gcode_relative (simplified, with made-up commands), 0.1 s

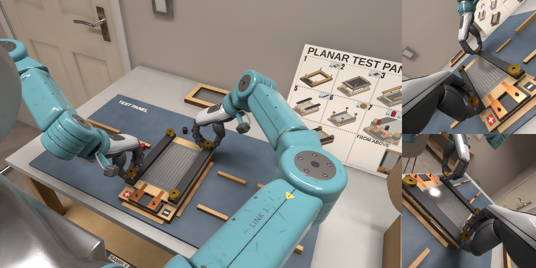R 573 -68 72, 0 0 -100, -9 100 0, 16, tips 14 32 124, 24 63 125, 7 63 125. L 385 54 80, -1 0 -100, -100 -2 1, 17, tips 15 -31 124, 24 -64 125, 7 -62 125. Base. Camera 64 -313 614, 66 35 -67, 47 -88 0

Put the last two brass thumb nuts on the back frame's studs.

T1 G91 G1 X0.0 Y0.0 Z0.0 A0.0 B0.0 C-4.0 S1.2
T2 G91 G1 X-0.2 Y0.4 Z-0.5 A0.4 B-0.2 C1.9 S1.6
